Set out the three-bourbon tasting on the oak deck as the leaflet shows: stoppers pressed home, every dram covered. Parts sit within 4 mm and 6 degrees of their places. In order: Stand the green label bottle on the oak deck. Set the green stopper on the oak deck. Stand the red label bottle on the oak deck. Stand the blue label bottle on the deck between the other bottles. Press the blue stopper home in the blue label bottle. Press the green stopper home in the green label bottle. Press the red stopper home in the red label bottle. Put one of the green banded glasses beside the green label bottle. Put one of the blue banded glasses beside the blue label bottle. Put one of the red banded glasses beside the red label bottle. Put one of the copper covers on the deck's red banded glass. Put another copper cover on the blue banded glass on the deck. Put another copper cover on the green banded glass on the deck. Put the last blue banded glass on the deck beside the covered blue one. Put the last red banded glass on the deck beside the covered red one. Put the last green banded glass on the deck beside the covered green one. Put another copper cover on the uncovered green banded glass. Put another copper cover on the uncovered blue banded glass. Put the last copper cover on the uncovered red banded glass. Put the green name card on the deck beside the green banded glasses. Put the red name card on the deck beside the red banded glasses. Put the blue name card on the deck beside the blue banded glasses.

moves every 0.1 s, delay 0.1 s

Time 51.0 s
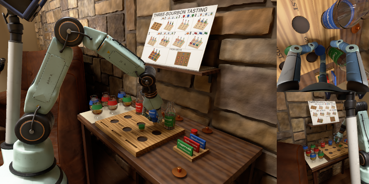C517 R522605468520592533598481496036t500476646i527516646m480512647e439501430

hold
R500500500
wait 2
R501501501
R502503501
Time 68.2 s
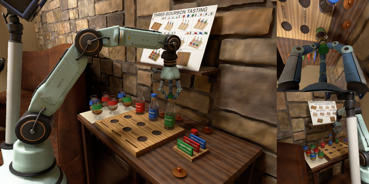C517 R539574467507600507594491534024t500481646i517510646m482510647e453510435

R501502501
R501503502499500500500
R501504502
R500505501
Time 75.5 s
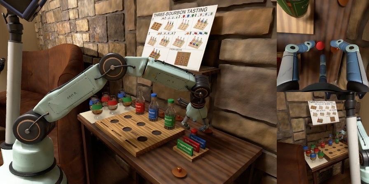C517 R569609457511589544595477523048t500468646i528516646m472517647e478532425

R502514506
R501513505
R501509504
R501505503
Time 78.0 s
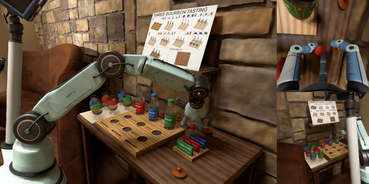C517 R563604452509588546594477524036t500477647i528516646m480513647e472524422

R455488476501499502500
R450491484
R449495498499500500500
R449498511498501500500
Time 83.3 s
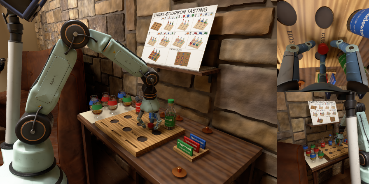C517 R515610462504599512597493524046t500469646i527516646m473515647e442503433

Rt500505500i496498500m505497500
Rt500505500i496498500m505497500
Rt500505500i496498500m505497500
Rt500505500i496498500m505497500
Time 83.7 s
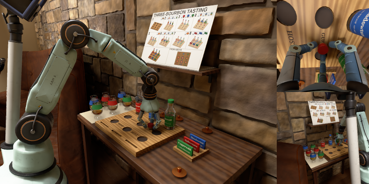C517 R515610462504599512597493524034t500476646i523513646m479512647e442503433

Rt500505500i496497500m505497499
Rt500499500i496497500m501499499
Rt500501500i500499500m502499499
Rt500509496i490494495m512493494
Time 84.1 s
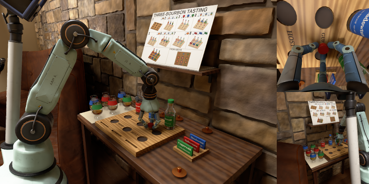C517 R515610462504599512597493524028t500478647i519511647m481511647e442503433

Rt500517493i483491491m520489490
Rt500517492i481490490m520488489
Rt500515493
hold
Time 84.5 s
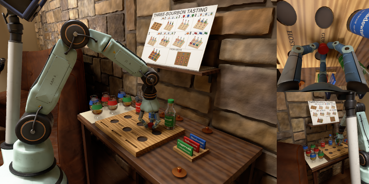C517 R515610462504599512597493524025t500480646i519511646m483510646e442503433

hold
R500493501
R499484502
R495473506
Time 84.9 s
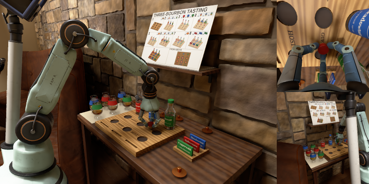C517 R515606462504599512597493524024t500480646i518511646m483510646e440502432

R490463512
R486459520
R483461525t500517492i480489489m521486488
R483464532500499501500t500519490i477488486m523485485
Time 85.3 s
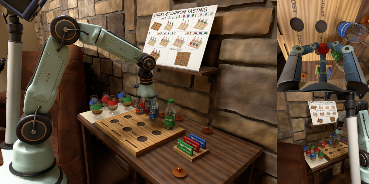C517 R509589470505599512597493524024t500480646i518511646m483510646e431498431

R485468537t500521489i475486484m525483483
R487473541
R490477544i476486485m526484483
R493482547
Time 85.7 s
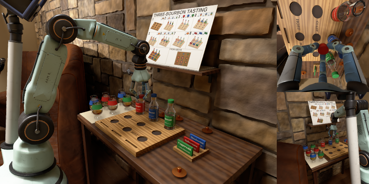C517 R503577488504599512597493525024t500480646i518511645m483510646e430498434

R495487548
R498492548
R501496543
R501501531
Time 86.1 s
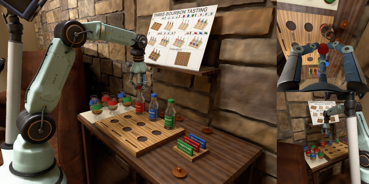C517 R502572509504599511597494525024t500480646i518511645m483510646e436504443

R501504518
R501503507t500518491i479488488m523485486
R501501502t500514493i483491491m519488489
hold
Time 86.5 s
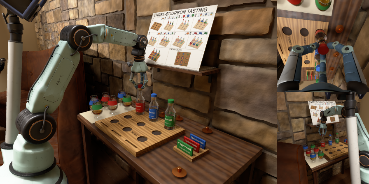C517 R503573514504599512597494525024t500480646i518511645m483510646e438506446

hold
Rt500515493
R499502500497500500500
R499503501495500500500
R499505501
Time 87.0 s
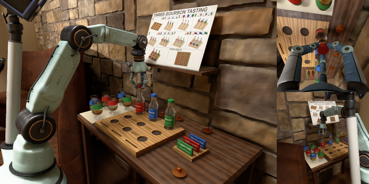C517 R502574514504600508597494525024t500480646i518511645m483510646e439506447

R499506500
R500505499
R500505500499500500500
R500506500
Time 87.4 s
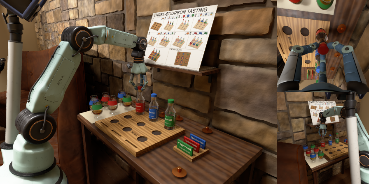C517 R502577513503600507597495525024t500480646i518511645m483510646e439507448

R500506500
R500506500
R500505500
R500504500
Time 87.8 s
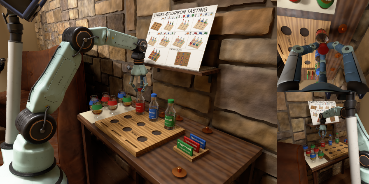C517 R502579514503600507597495525024t500480646i518511645m483510646e439507448

Ri484490491
R500501500
hold
hold
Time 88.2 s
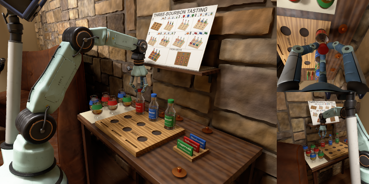C517 R502580514503600507597495525024t500480646i518511645m483510646e439507448

R500503500
R500505500
R500507500t500517492i481489490m521487487
R500508500t500519490i479487488m524485485
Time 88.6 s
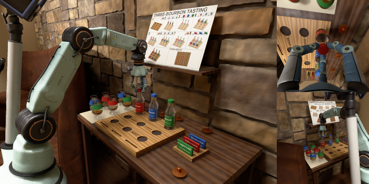C517 R502580514504600507597495525024t500480646i518511645m483510646e439507448

R500508500t500521489i476486486m526484483
hold
R500505500
R500502500
R500499500
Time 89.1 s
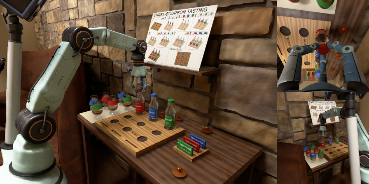C517 R502580514504600507597495525024t500481645i518511645m483510646e439507448

R500496500
R500496500t500518491i479487488m523485485
Rt500519490i477486486m525484484
Rt500520490m526484483
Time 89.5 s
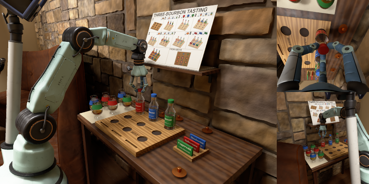C517 R502579514503600507597495525024t500481646i518511645m483510646e439507448

hold
Ri476486486
hold
hold
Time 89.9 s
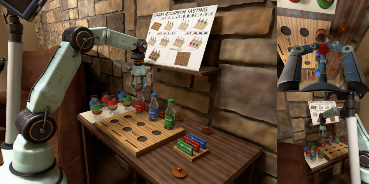C517 R502579514503600507597495525024t500480646i518511645m483510646e439507448

Rt500518491i480488488m522486486
R500501500t500516492i482489490m520487488
R500503500t500514494i484490492m518488490
R500503500t500513494i485491493m517489491
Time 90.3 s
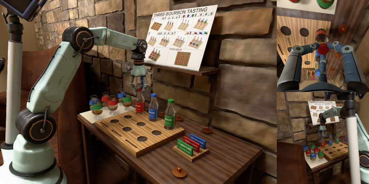C517 R502580514503600507597495525024t500480646i518511646m483510646e440507448

R500502500i486492493m516490491
Rt500510496i489494495m513491493
R500500500t500512495i488493494m515490492
hold
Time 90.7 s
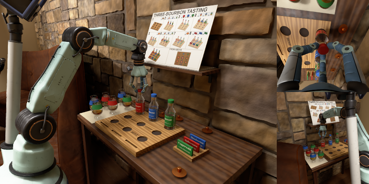C517 R502580513503600507597495525025t500480646i518511646m482510647e439507448

Rm515491492
hold
hold
hold
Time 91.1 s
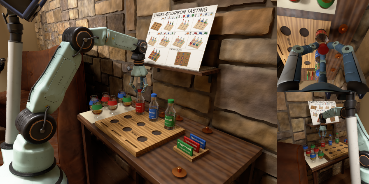C517 R502580513503600507597495525025t500480646i518511646m482510647e439507448

Rt500511495i489493495m514491493
Rt500505498i495497498m506496497
Rt500499500i501500500m499500500
Rt500497500i502501500m498501500
Rt500496500i504502500m496502500
